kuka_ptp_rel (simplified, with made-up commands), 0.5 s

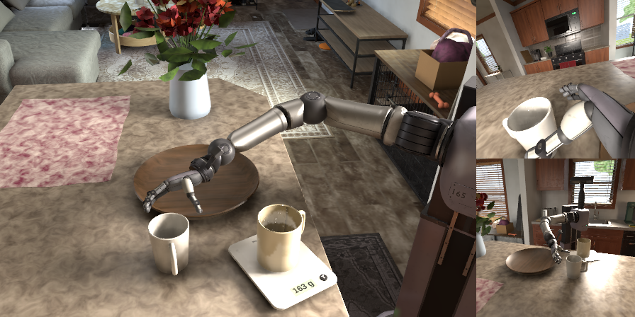R joints 112 86 56 72 -40 -12 24, 580 -525 113, 74 50 -44, 58 -82 4, 81, tips 13 -23 97, 17 101 97, 3 102 98, -11 102 95. Torso joints 779. Camera 1137 114 789, -66 -53 -54, -63 78 1

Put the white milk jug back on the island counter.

PTP_REL {A1 11.62, A2 2.50, A3 4.65, A4 -0.05, A5 -20.28, A6 -14.37, A7 15.43}
